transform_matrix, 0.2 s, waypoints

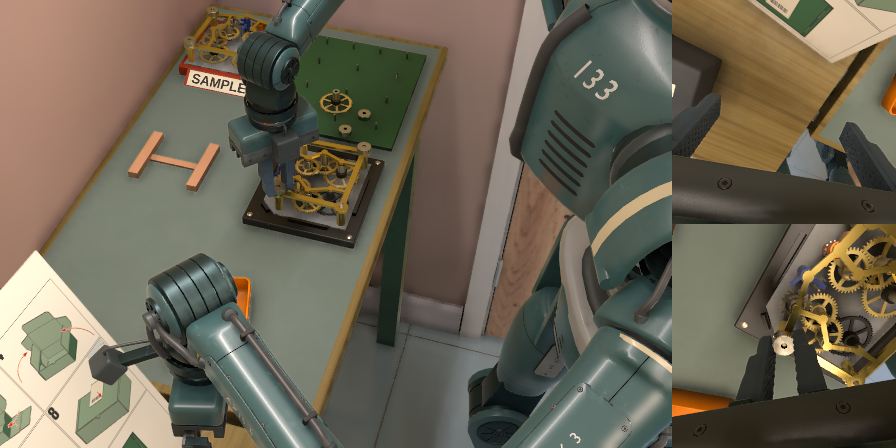R 424 -219 66, -2 0 -100, -86 -51 2, 18. L 456 205 137, 0 0 -100, 0 -100 0, 110. Base. Camera 331 665 940, 1 -68 -73, -100 -3 1
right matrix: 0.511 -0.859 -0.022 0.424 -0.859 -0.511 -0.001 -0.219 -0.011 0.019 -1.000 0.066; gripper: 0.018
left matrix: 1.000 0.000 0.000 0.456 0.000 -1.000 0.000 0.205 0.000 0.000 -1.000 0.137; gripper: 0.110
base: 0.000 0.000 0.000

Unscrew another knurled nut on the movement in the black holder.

right matrix: 0.617 -0.787 -0.022 0.423 -0.787 -0.617 -0.003 -0.219 -0.011 0.019 -1.000 0.066; gripper: 0.000
